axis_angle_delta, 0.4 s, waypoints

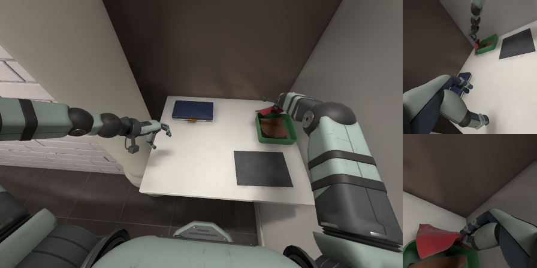R 741 -336 104, 24 -1 -97, 84 -50 21, 0, tips 8 30 105, 19 38 104, 6 43 106, -8 36 47. L 439 187 175, -3 -20 -98, -80 59 -9, 60, tips 13 -3 104, 20 -76 106, 5 -75 105, -8 -34 56. Base. Head 5 54. Camera 128 7 672, 58 5 -81, 8 -100 0

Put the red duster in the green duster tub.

right position: -6.8 -1.4 -3.5; rotation: 0.70 0.68 0.21 16.6; thumb: 0.9 3.4 -1.8; index: -0.6 -1.3 -0.8; middle: -0.3 -1.7 -1.1; ring: 0.0 0.0 0.0
left position: 0.0 0.0 0.0; gripper: 6.0; thumb: 0.0 0.0 0.0; index: 0.0 0.0 0.0; middle: 0.0 0.0 0.0; ring: 0.0 0.0 0.0
base: 0.0 0.0 0.0
